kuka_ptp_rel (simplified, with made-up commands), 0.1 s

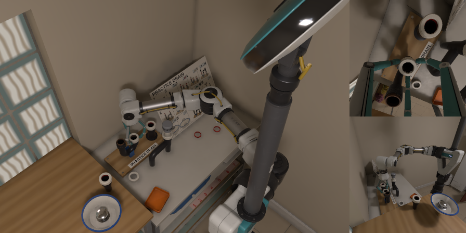R joints 94 21 -98 73 92 -83 -126, 709 -96 121, 0 0 -100, -100 4 0, 52, tips 0 -32 200, 29 16 200, -28 16 200. Torso joints 312. Base. Camera -142 495 1522, 44 -46 -77, -72 -69 0

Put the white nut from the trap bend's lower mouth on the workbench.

PTP_REL {A1 0.21, A2 -0.02, A3 -0.26, A4 -0.08, A5 0.39, A6 0.15, A7 -7.46}
GRIP(34.2)
SET_thumb({thumb_x 0.0, thumb_y 12.2, thumb_z -3.9})
SET_index({index_x -18.2, index_y -11.2, index_z -4.9})
SET_middle({middle_x 14.8, middle_y -8.4, middle_z -5.0})
